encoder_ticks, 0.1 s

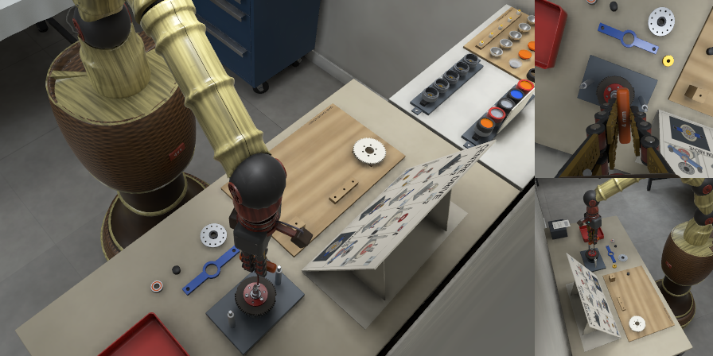R joints 18 25 23 72 0 60 147, 671 -212 196, 0 -1 -100, -26 97 -1, 14. Torso joints 245. Base. Camera 908 -507 1039, -34 45 -83, 79 61 1
2256,2331,2314,2863,2045,2726,3718,14,245,0,0,2048

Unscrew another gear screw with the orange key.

2257,2330,2315,2865,2047,2723,3432,0,245,0,0,2048
